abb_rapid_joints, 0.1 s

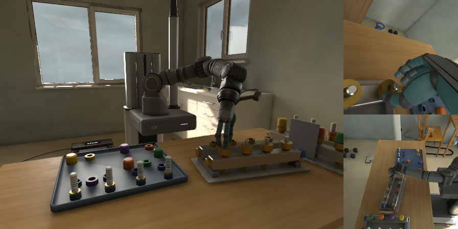R joints -57 71 -79 80 46 53 42, 601 34 108, 0 0 -100, 60 -80 0, 35, tips 19 15 104, 20 62 105, 3 64 106. Torso joints 573. Base. Camera 1050 -328 307, -90 39 -21, 39 92 0
MoveAbsJ [-56.6,71.3,-79.1,80.3,45.8,53.0,41.9], vmax, fine, tool0;
g_MoveTo 35.1;
Set_thumb [18.9,15.0,104.2];
Set_index [20.2,61.6,105.3];
Set_middle [2.8,63.7,106.0];
Set_torso [572.8];
Set_base [0.0,0.0,0.0];

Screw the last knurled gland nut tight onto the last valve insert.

MoveAbsJ [-61.8,63.1,-82.8,90.5,44.6,50.1,31.4], vmax, fine, tool0;
g_MoveTo 51.5;
Set_thumb [13.9,8.0,104.2];
Set_index [20.2,71.6,105.4];
Set_middle [4.1,71.1,105.1];
Set_base [0.2,0.1,0.0];
